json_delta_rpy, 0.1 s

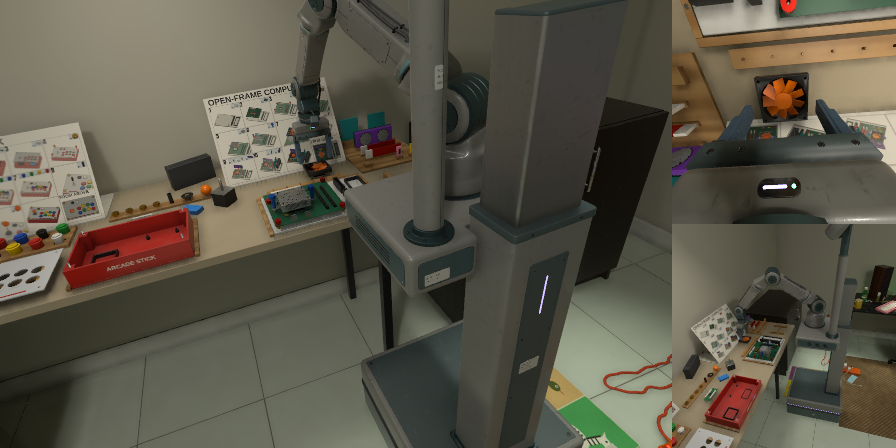R 597 175 63, 1 0 -100, 2 100 0, 90. Base. Camera -582 492 544, 81 -25 -52, -35 -93 -11

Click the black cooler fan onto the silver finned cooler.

{"arm": {"position": {"x": -0.2, "y": -0.5, "z": -4.8}, "rotation": {"roll": 0.2, "pitch": 0.0, "yaw": -0.2}}}
